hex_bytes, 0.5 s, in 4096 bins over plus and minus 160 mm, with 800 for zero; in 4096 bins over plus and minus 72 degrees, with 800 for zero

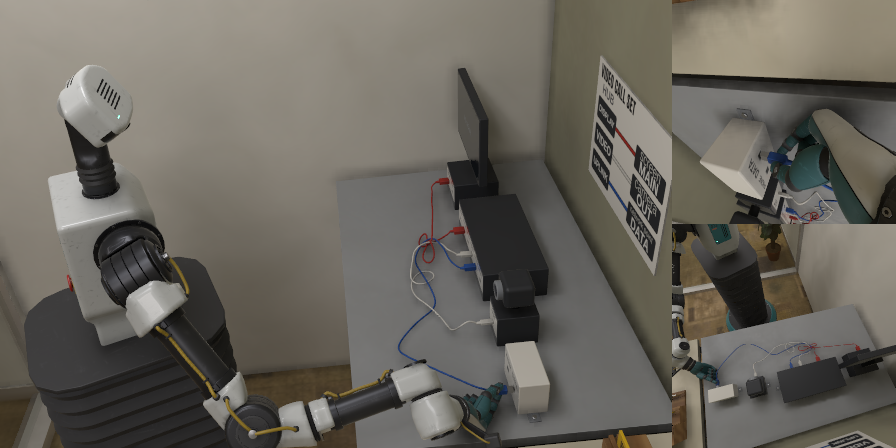R 203 1153 1031, 64 1 77, -2 100 0, 2, tips 17 34 124, 16 58 126, 7 44 67, -10 42 59, -21 40 54. Base. Camera 1192, -6 57 82, 100 10 0

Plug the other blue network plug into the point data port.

82080E815800800800FFF7FC80D7FE8017E67FF80180E7EA8017FE7E67FD80D7F5800800800
